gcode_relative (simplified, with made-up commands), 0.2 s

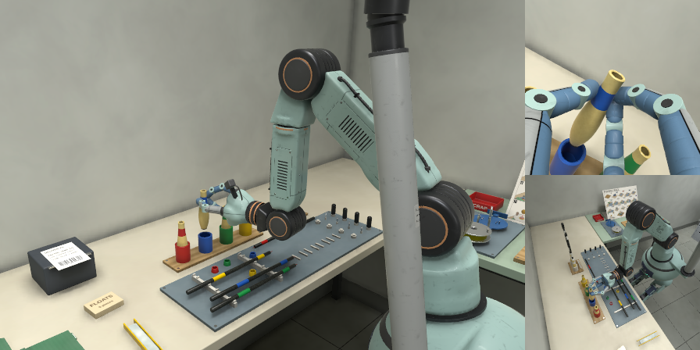R 534 92 152, 98 17 -2, 17 -98 -4, 11, tips 0 -23 147, 8 5 145, -5 5 146. Base. Camera -342 762 603, 67 -67 -33, -71 -71 1

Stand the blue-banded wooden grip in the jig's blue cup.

G91 G1 X0.2 Y-0.1 Z-4.4 A0.0 B0.0 C0.0 S0.0
